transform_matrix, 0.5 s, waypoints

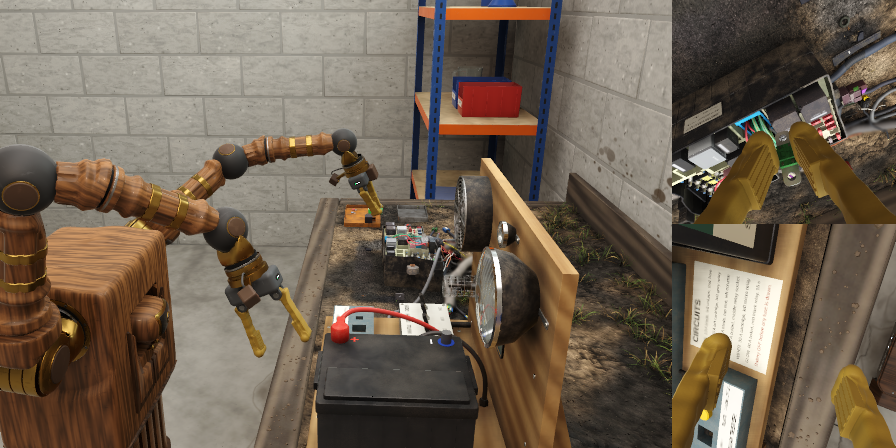R 427 -157 857, 41 -7 -91, -91 7 -41, 71. L 591 535 857, 43 9 -90, 14 98 16, 10. Camera 570 -1024 1386, -5 94 -35, 100 6 0
right matrix: -0.093 -0.908 0.408 0.427 -0.995 0.069 -0.074 -0.157 0.039 -0.413 -0.910 0.857; gripper: 0.071
left matrix: -0.892 0.135 0.431 0.591 0.190 0.978 0.085 0.535 -0.410 0.158 -0.898 0.857; gripper: 0.010

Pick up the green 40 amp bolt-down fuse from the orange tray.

right matrix: -0.094 -0.902 0.422 0.427 -0.995 0.069 -0.074 -0.157 0.038 -0.427 -0.903 0.863
left matrix: -0.886 -0.002 0.465 0.599 -0.002 1.000 0.002 0.504 -0.465 0.001 -0.886 0.855; gripper: 0.000
